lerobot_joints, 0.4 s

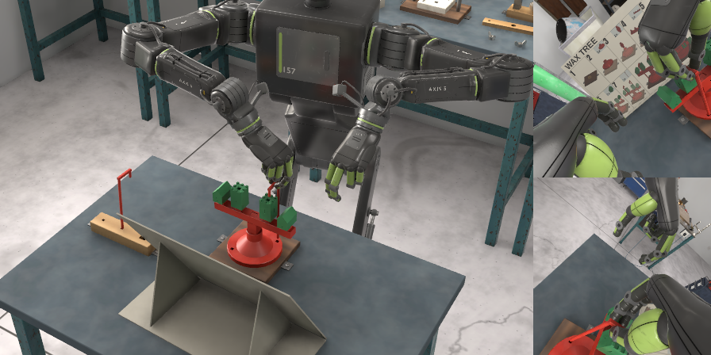R joints 102 24 -98 95 107 -49 -11, 463 45 219, 1 2 -100, 21 98 2, 2, tips 15 37 125, 24 54 126, 7 54 126, -10 42 58, -22 41 52. L joints 110 62 -100 123 77 -65 45, 456 201 239, 0 1 -100, -94 34 0, 63, tips 15 -8 125, 24 -86 125, 6 -85 126, -10 -40 66, -21 -39 60. Torso joints 468. Base. Camera 1808 512 1327, -74 -27 -61, -34 94 -1
{"right_j1.pos": 102.4, "right_j2.pos": 24.4, "right_j3.pos": -97.6, "right_j4.pos": 95.3, "right_j5.pos": 107.1, "right_j6.pos": -48.9, "right_j7.pos": -10.8, "right_grip.pos": 3, "right_thumb_x.pos": 15.3, "right_thumb_y.pos": 36.8, "right_thumb_z.pos": 124.7, "right_index_x.pos": 24.0, "right_index_y.pos": 54.2, "right_index_z.pos": 125.7, "right_middle_x.pos": 6.9, "right_middle_y.pos": 54.4, "right_middle_z.pos": 125.7, "right_ring_x.pos": -10.1, "right_ring_y.pos": 42.0, "right_ring_z.pos": 57.6, "right_little_x.pos": -21.8, "right_little_y.pos": 40.8, "right_little_z.pos": 52.1, "left_j1.pos": 110.4, "left_j2.pos": 62.3, "left_j3.pos": -99.5, "left_j4.pos": 122.6, "left_j5.pos": 77.1, "left_j6.pos": -64.8, "left_j7.pos": 45.0, "left_grip.pos": 65, "left_thumb_x.pos": 15.0, "left_thumb_y.pos": -7.8, "left_thumb_z.pos": 124.6, "left_index_x.pos": 23.6, "left_index_y.pos": -85.5, "left_index_z.pos": 125.4, "left_middle_x.pos": 6.5, "left_middle_y.pos": -85.3, "left_middle_z.pos": 125.5, "left_ring_x.pos": -9.7, "left_ring_y.pos": -40.2, "left_ring_z.pos": 65.9, "left_little_x.pos": -21.4, "left_little_y.pos": -38.8, "left_little_z.pos": 59.8, "t1.pos": 467.8, "forward.pos": 0.0, "left.pos": 0.0, "turn_left.pos": 0.0}

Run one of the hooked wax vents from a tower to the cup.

{"right_j1.pos": 102.3, "right_j2.pos": 24.7, "right_j3.pos": -97.9, "right_j4.pos": 95.8, "right_j5.pos": 106.2, "right_j6.pos": -48.2, "right_j7.pos": -10.2, "right_grip.pos": 0, "right_thumb_x.pos": 16.2, "right_thumb_y.pos": 45.1, "right_thumb_z.pos": 121.7, "right_index_x.pos": 23.0, "right_index_y.pos": 49.6, "right_index_z.pos": 123.8, "right_middle_x.pos": 6.2, "right_middle_y.pos": 51.2, "right_middle_z.pos": 124.5, "right_ring_x.pos": -10.2, "right_ring_y.pos": 42.1, "right_ring_z.pos": 57.7, "right_little_x.pos": -21.4, "right_little_y.pos": 40.8, "right_little_z.pos": 51.9, "left_j1.pos": 110.5, "left_j2.pos": 62.2, "left_j3.pos": -99.5, "left_j4.pos": 122.6, "left_j5.pos": 77.2, "left_j6.pos": -64.8, "left_j7.pos": 44.9, "left_grip.pos": 65, "left_thumb_x.pos": 15.0, "left_thumb_y.pos": -7.8, "left_thumb_z.pos": 124.6, "left_index_x.pos": 23.6, "left_index_y.pos": -86.2, "left_index_z.pos": 125.3, "left_middle_x.pos": 6.4, "left_middle_y.pos": -85.4, "left_middle_z.pos": 125.6, "left_ring_x.pos": -9.8, "left_ring_y.pos": -40.2, "left_ring_z.pos": 65.9, "left_little_x.pos": -21.6, "left_little_y.pos": -38.8, "left_little_z.pos": 59.6, "t1.pos": 467.8, "forward.pos": 0.0, "left.pos": -0.1, "turn_left.pos": 0.0}
